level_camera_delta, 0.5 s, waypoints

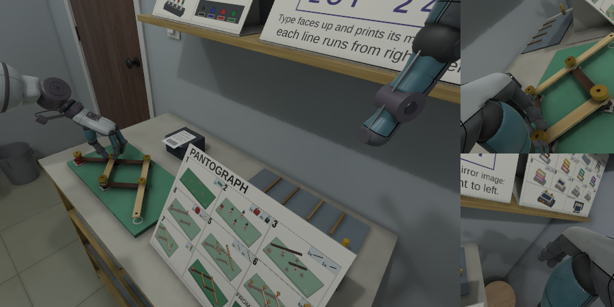R 192 87 173, 0 100 -1, 100 0 7, 119, tips 21 -14 152, 30 130 154, 6 130 155. L -400 542 728, 9 100 1, -99 9 -5, 15, tips 22 -40 153, 34 -76 155, 8 -77 154. Base. Camera 609, 3 58 81, 100 -6 0

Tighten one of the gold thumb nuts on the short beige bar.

R500500501t500500500 L502501504499598500485t500473490i498515494m500513495 B500500500
